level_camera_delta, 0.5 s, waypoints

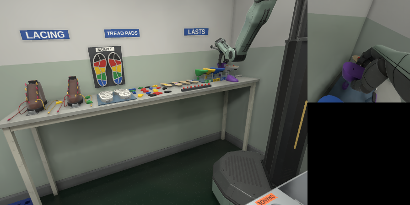R 703 152 1629, -2 96 27, 89 -11 45, 44, tips 20 23 149, 31 87 150, 8 86 150, -14 51 67. Base. Camera 1111, -2 31 95, 100 7 0

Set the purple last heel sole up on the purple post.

R500511499502501503485t505539488i498479495m500483494r500499501 B500500500
